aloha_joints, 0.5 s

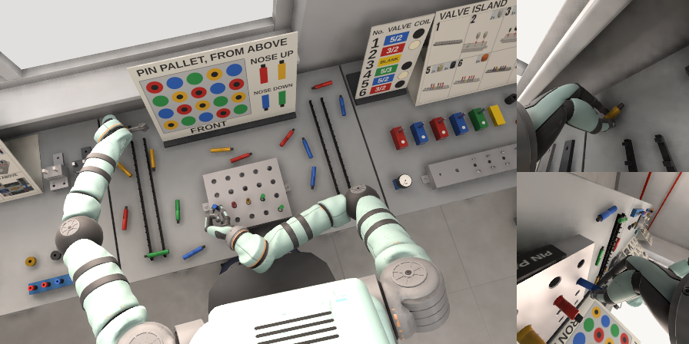R joints 44 16 -86 116 9 -88 20, 330 93 70, 87 -8 -49, 0 99 -16, 1, tips 13 29 105, 13 50 106, 5 36 57. L joints 62 41 -74 50 61 -54 82, 647 334 13, 0 0 -100, -90 -43 0, 3, tips 13 -28 105, 13 -50 107, 5 -36 62. Torso joints 327. Base. Camera 145 22 1088, 25 -6 -97, -24 -97 0
[1.090, 0.721, -1.291, 0.873, 1.061, -0.950, 1.423, 0.04, 0.013, -0.028, 0.105, 0.013, -0.050, 0.107, 0.005, -0.036, 0.062, 0.775, 0.282, -1.501, 2.022, 0.160, -1.538, 0.357, 0.02, 0.013, 0.029, 0.105, 0.013, 0.050, 0.106, 0.005, 0.036, 0.057, 0.327, 0.000, 0.000, 0.000]

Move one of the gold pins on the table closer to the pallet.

[1.088, 0.716, -1.291, 0.863, 1.063, -0.944, 1.415, 0.01, 0.013, -0.035, 0.102, 0.014, -0.040, 0.103, 0.006, -0.036, 0.059, 0.738, 0.357, -1.541, 2.014, -0.073, -1.342, 0.480, 0.00, 0.013, 0.031, 0.105, 0.013, 0.049, 0.106, 0.005, 0.036, 0.057, 0.327, 0.000, 0.000, 0.000]
